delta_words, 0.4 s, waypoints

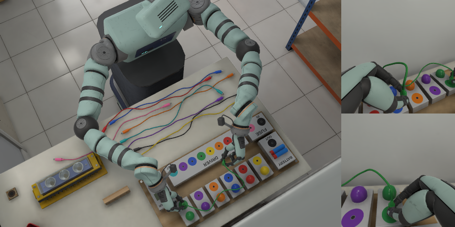R 24 1278 187, 63 78 0, 0 -1 -100, 0, tips 14 32 103, 14 49 105, 6 38 53. L 176 1191 320, -54 78 -32, -50 0 86, 2, tips 12 -30 104, 14 -50 105, 6 -38 55. Base. Camera 2180, -1 92 39, 100 1 0

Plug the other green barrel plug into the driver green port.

R right 1 down 1 tipaway 0t499515494i503483493m500500500 L left 4 away 2 tipaway 0 close 2t501495499i501505499m500500500 B500500500
